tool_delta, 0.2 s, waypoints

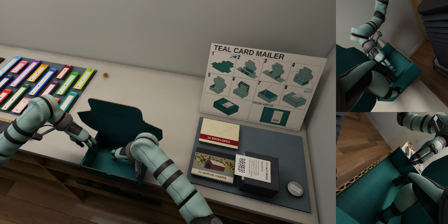R -177 764 360, 2 100 9, -94 -1 33, 81, tips 13 -5 103, 18 90 104, 4 90 105. L -316 696 391, -4 100 2, -96 -4 27, 21, tips 13 -23 104, 18 -56 105, 4 -57 105. Base. Camera 1617, -2 79 62, 100 2 0

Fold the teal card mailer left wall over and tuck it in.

R499499499499500500498t502503502i500495501m500497500 L499503504498501500501t500502500i500499500m500500501 B500500500
